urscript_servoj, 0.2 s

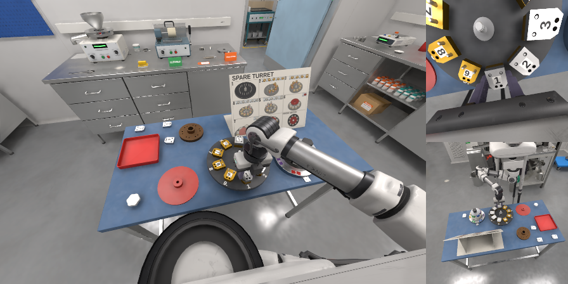R joints 107 100 -83 141 -79 86 31, 487 -174 70, 0 0 -100, 6 -100 0, 38. Torso joints 613. Base. Head -9 49. Camera 247 -12 552, 65 -10 -75, -15 -99 0
servoj([1.8673, 1.7409, -1.4543, 2.4610, -1.3730, 1.5076, 0.5344])
rq_move(167)
set_torso([0.613])
set_base([0.000, 0.000, 0.0000])
set_head([-0.1488, 0.8505])

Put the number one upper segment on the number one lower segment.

servoj([1.8671, 1.7408, -1.4544, 2.4602, -1.3721, 1.5079, 0.5338])
rq_move(139)
